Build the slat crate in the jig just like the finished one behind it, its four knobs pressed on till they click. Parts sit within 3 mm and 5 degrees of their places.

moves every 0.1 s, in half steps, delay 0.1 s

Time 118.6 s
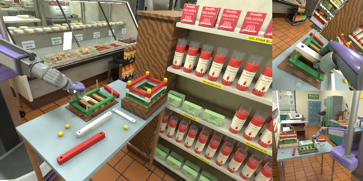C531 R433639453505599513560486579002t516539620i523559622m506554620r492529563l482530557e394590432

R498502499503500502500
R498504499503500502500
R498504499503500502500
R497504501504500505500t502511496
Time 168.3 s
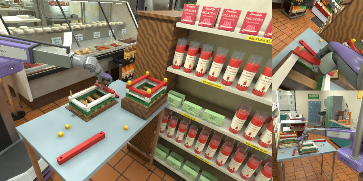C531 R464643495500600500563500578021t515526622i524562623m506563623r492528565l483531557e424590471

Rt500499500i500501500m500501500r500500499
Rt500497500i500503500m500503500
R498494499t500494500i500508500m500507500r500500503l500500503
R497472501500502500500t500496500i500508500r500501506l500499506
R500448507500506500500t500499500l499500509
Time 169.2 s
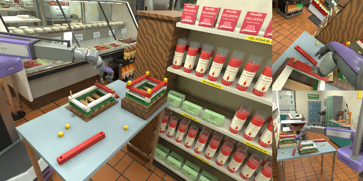C531 R467633502500600499569501573034t515523622i524572623m506571623r492529574l482531565e425582476

R530556573501510498500r500501503l500501502
R521572551l500501502
R511574529r500501502l500501504
R502560513
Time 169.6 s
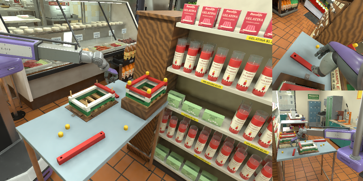C531 R472644515500600500573500568033t515523622i524572623m506571623r492531577l482532568e429589489

R498536503l500500502
Rl500500501
hold
hold
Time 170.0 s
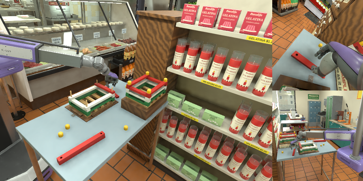C531 R473651516500600500573500568033t515523622i524572623m506571623r492531579l482532570e430597491

R498516499500502500500
R499536497500504500500
R498548496500504500500
R497546498500504500500
R497538498
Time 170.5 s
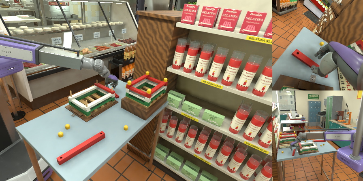C531 R473656516500600500574500567033t515523622i524572623m506571623r492531579l482532570e430602491

R498530499
R498518499
hold
hold
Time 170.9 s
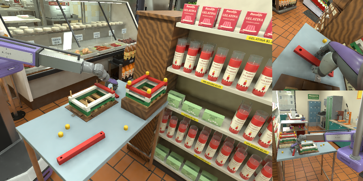C531 R473663516500600500575500566033t515523622i524572623m506571623r492531579l482532570e430607491

hold
Rt500505500i500496500m500496500
Rt500506500i500494500m500495500
Rt500506500i500494500m500495500
Rt500505500i500494500m500495500
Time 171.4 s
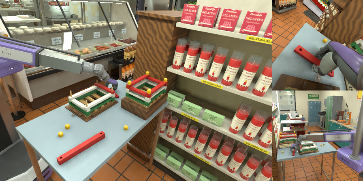C531 R473663516500600500575500566025t515527622i524567623m506567623r492531579l482532570e430607491

Rt500505500i500494500m501495500
Rt500502499i500498500m500499500
Rt501509497i499496499m500497498r500500498l501500499
Rt502516494i499494498m500494497r500499496l501499496
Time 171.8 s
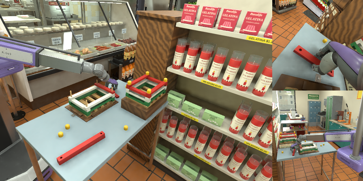C531 R473663516500600500575500566021t515528623i524564623m506565623r492531578l482532570e430607491

Rt502518493i499491498m500492496
Rt502517494r500499496l501499496
R498480499i498490498m499491497r500499496l502500496
R498452499r500499496
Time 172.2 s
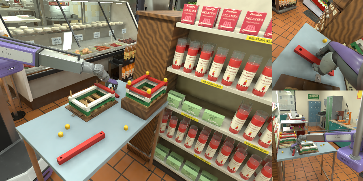C531 R473663516500600500575500566019t515531622i524564623m507565623r492530574l483531565e430607491

R497418498r500499496l501500496
R496394495500498500500r500499496l500499496
R493378489500494500500
R485374478500492500500r500499496l500500497
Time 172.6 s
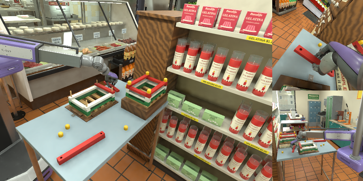C531 R473647515500600500574500567019t515530622i524564623m506565623r492529570l484531560e429596491

R473384459500492500500
R461398440502494501500r500500496l500501498
R448418422502492501500
R441440406502492501500
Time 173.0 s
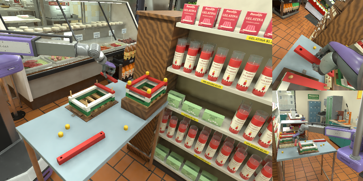C531 R467626507500600500571500570019t515530622i524564623m506565623r492528566l483531557e426578485

R434464397500492500500r500500497
R431482391500492500500
R430494390500492500500
R430498390500492500500
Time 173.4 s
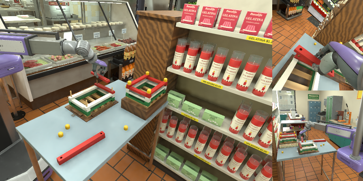C531 R455620488501600500567499574019t515530622i524564623m506565623r492528564l483531556e415571468

R430500390500492500500
R430502390499492502500
R432508394499492502500
R435514396499492502500
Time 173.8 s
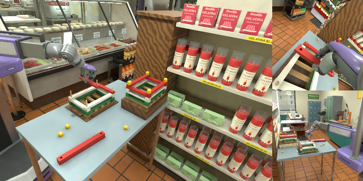C531 R442620468501600501563499577019t515530622i524564623m506565623r492528564l483531556e404571450

R444522412500494500500
R459532435500496500500
R475536463
R488534484499498502500
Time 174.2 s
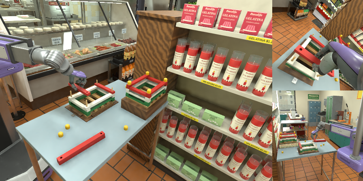C531 R433625453501600501560498580019t515530622i524564623m506565623r492528564l483531556e395574437

R496524495
R498512499
hold
hold
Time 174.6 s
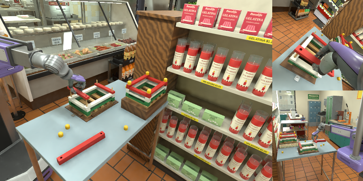C531 R432629452500600501560499580019t515530622i524564623m506565623r492528564l483531556e395578435

hold
R498500499
R498504496503498499500
R496508495
R496512495
R497512498500498500500
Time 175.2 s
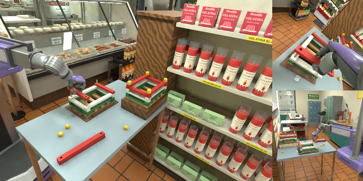C531 R432630452501600502559498580019t515530622i524564623m506565623r492528564l483531556e395579434

R498512499
R498510499
R498510499
R498508499t501515495
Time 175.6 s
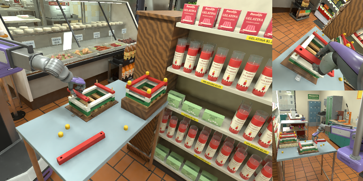C531 R432633451501600502559498581019t515531622i524564623m506565623r492528564l483531556e395582434

R498506499
hold
hold
hold
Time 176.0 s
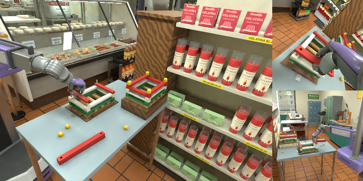C531 R432634451501600502559498581019t515530622i524564623m506564623r492528564l483531556e395583434

R498518499
R498536499
R498544499
R498536499
R498522499
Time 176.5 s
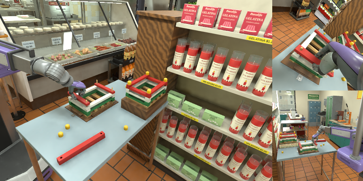C531 R432640452500600502559498581019t515530622i524564623m506564623r492528564l483531556e395587434

hold
hold
hold
R498500499t500508498i500495499m500496498r500500499
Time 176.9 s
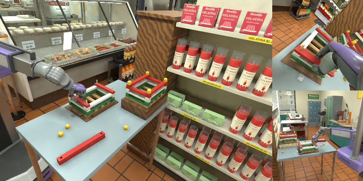C531 R432643451501600502559498581019t515530622i524564623m506564623r492528564l483531556e395590434

Rt501500500i501500500m500501500r500500501
Rt500499500i500501500r499500500
Rr500500499
Rt500499500i499501500m500501500r500500499
hold
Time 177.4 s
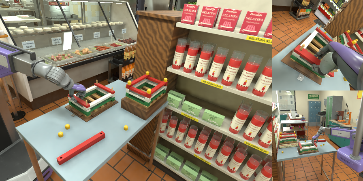C531 R432643451501600502559498581023t515528622i524566623m506566623r492528564l483531557e395590434

Rt500495500i500505500m500505500r500500501
R498494499i500505500m500505500r500501506l499501504
R498472499500506500500l500500506
R498446496500514500500r499502509l499500508
R501426487500526500500r499502508l499501507
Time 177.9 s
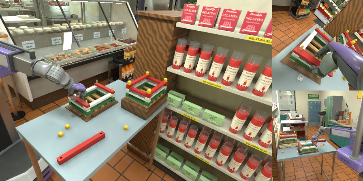C531 R432640451500600502560498580033t515523622i524571623m506571623r492529570l483532561e395589434

R505424475500534500500l500501506
R512434459500540500500l500501505
R519446444500542500500l500500504
R523462432500542500500r500500501l500500502
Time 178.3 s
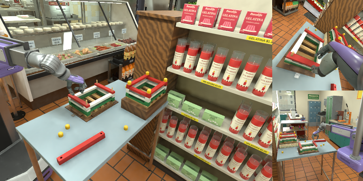C531 R434627446500600502577499564033t515523622i523571623m506571623r491531577l482532569e391578434

R525474424500542500500
R526488423498542499500l500500501
R527496421498542499500
R526502423498542499500
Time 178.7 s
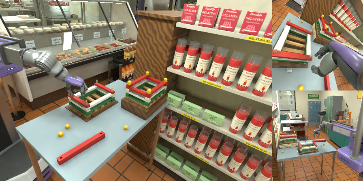C531 R439623432501600502591499540033t515523622i523571623m506571623r491531578l482532570e392573427

R526506423498542499500
R527510421498542499500
R526510423498542499500
R527512421500542500500
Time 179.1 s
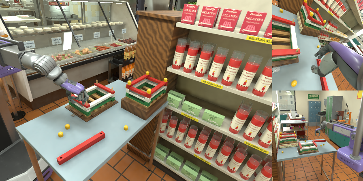C531 R445624417501600501599499514033t515523622i523571623m506571623r491531578l482532570e394574421

R527512421499542502500
R526518423497542501500
R527522425497542501500
R526528427498542499500
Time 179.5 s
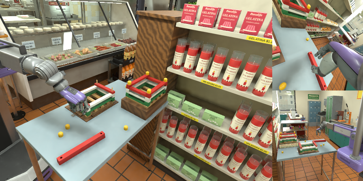C531 R450627402501600501599499486033t515523622i523571623m506571623r491531578l482532570e399576414

R525534429498542499500
R522542434498542499500
R518552441499542502500
R516562452499542502500
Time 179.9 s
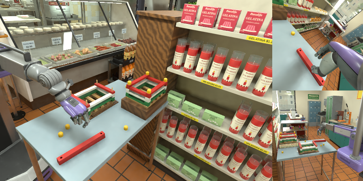C531 R455634389501600501592499460033t515523622i523571623m506571623r491531578l482532570e405582409

R512570463499542502500
R508570479498538499500
R502562489498532499500
R499540497498520499500
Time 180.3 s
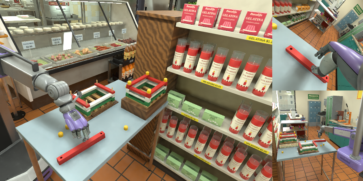C531 R458647383501600501578500437033t515523622i523571623m506571623r491531578l482532570e411592408

R498518499
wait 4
R497498501
hold
hold
R498518499501500503500
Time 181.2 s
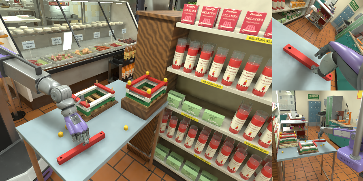C531 R458651383501600500574500433033t515523622i523571623m506571623r491531578l482532570e412597409

R497538498
R497546498
R497538498
R498520499
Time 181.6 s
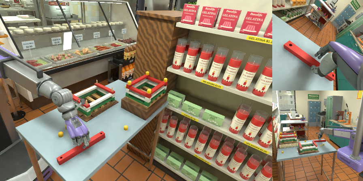C531 R458656382499600500574501433033t515523622i523571623m506571623r491531578l482532570e412601409

hold
hold
R497498501
hold
Rt500504500i500494500m500496500
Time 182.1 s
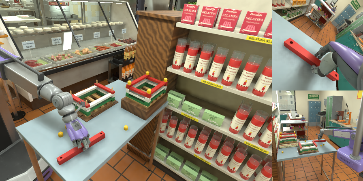C531 R457659382499600500574501433033t515523622i523571623m506571623r491531578l482532570e412604409

Rt500506500i500493500m500495500
Ri500492500m500495500
Rt500505500i500492499m500495500
Rt500500499i500498500m500495500
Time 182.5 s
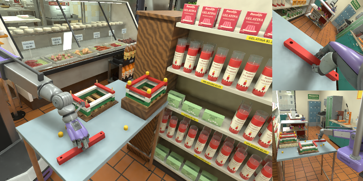C531 R457659382499600500574501433023t515528622i524565623m506566623r491531578l482532570e412604409

Rm500495500
Rt501505498i500497499m500499499
Rt501513497i499494499m500497498r500500497l501500498
Rt502519495i499491498m500494497r500499496l502499496
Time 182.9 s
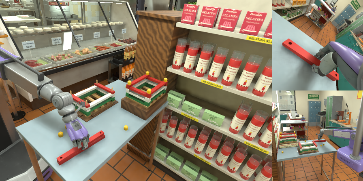C531 R457659382499600500574501433021t515527622i524563623m506564623r491531578l482532570e412604409

Rt502519495i498490498m500492497r500499496
R499482502t502517495r500499496l502499496
R498454503r500499496l501499496
R500428521t502518494r500499496l501499496
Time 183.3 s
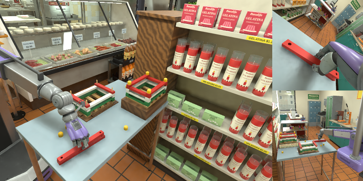C531 R458658382499600500574501433019t514529622i524562623m507563623r492530574l483531565e412603409

R502414549500498500500r500499496l501499496
R503416578500496500500r500499496l501500497
R506426598498496499500t503518494r500499496l501500497
R508438611498496499500m499492497r500499496
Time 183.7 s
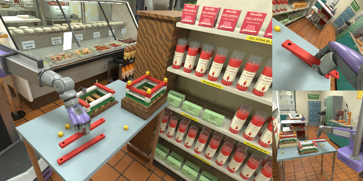C531 R458643393499600500575500434019t514529622i523562623m507563623r492529570l484530560e412591416

R508450618500496500500
R507454620501496498500r500500496l500501499
R507458620501496498500
R507460620501496498500
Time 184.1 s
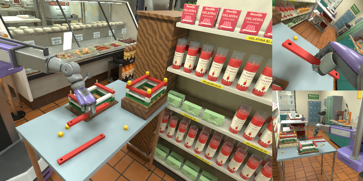C531 R460633415500600499576499435019t514529622i523562623m506563623r492528566l484530557e412583435

R507460620502494501500
R507462620502494501500
R507462620
R508468618501496498500
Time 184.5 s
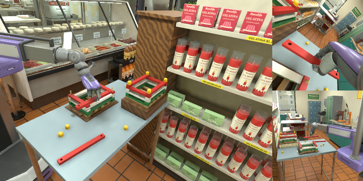C531 R462626438500600499579499438019t514529622i523562623m506563623r492528565l483531557e412577453

R506478614501496498500
R504494597
R502514568500496500500
R502528536
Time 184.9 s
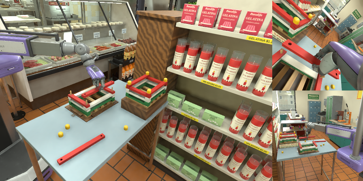C531 R463624458501600499580499439019t514529622i523562623m506563623r492528565l483531557e413574471

R499532513
R499524502
R497512498
hold
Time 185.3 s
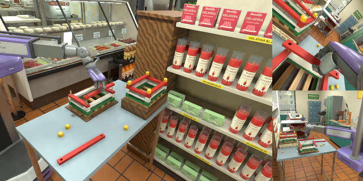C531 R464629461501600499580499441019t514529622i523562623m506563623r492528565l483531557e413578475

hold
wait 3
R499496497
hold
hold
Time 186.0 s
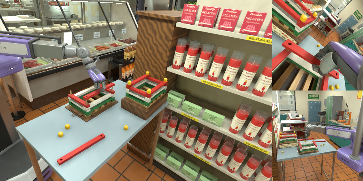C531 R464629461501600499580499441019t514529622i523562623m506563623r492528565l483531557e413579475

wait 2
R497502498503504499500
R497508498504508500500
R497510498
R498510499502504501500
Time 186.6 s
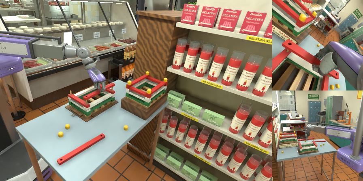C531 R464630461501600500579500439019t514529622i523562623m506563623r492528565l483531557e414579474

R498510499
R498512499
R498512499
R498510499
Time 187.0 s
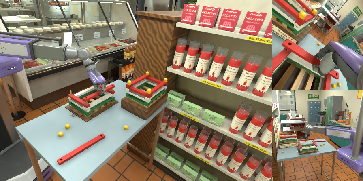C531 R464633461500600501578501437019t514529622i523562623m506563623r492528565l483531557e414581475

hold
R497500498
hold
hold
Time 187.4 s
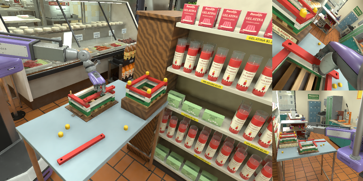C531 R464634461500600501578500437019t514529622i523562623m506563623r492528565l483531557e414582475

R498508499
R498518499
R498522499
R498520499
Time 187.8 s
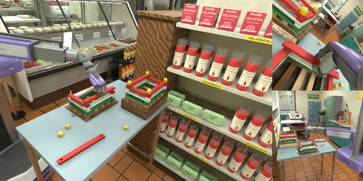C531 R464637461500600501578500437019t514529622i523562623m506563623r492528565l483531557e414584475

hold
hold
hold
R497500498t502513496i499493499m500494498
Rt501505499i500498499m500498499r500500499l500501500
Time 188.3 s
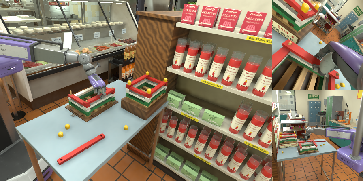C531 R464639461500600501578500437019t514529622i523562623m506563623r492528565l483531557e414586475

R498500499t500499500i500501500m500501500r500500501l500500501
Rr500500501l500499500
Ri500501500m500501500r500500499l500499500
Rt500499500i500501500m500501500r500500499
Rt500497500i500503500m500503500
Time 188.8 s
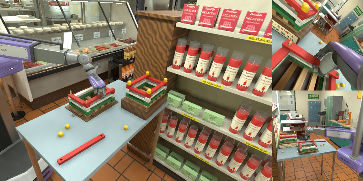C531 R464639461500600501578500437023t514527622i524564623m506565623r492528566l483530557e414587475

R497494498t500494500i500508500m500506500r500500503l500501504
R497470494t501496500l500500505
R496446484t501499500r499502507l500501509
R494440450i500501500r499502506l500501505
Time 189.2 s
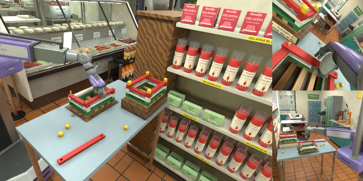C531 R464636461500600501578500437034t515522622i524571623m506571623r492528569l483530561e414585474

R492454414t500501500l500501504
R489474387r500501503l500500502
R488492380500502500500r500501503l500501502
R488504377r500501503l500501502
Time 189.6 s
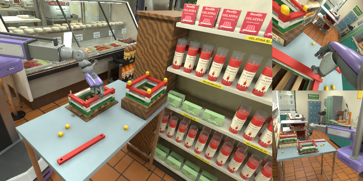C531 R462629445500600501578501437033t515523622i524572623m506571623r491530575l482531566e413578463

R489512376498504499500l500501505
R489514376498504499500
R488516377498504499500l500500502
R488516380l500500501
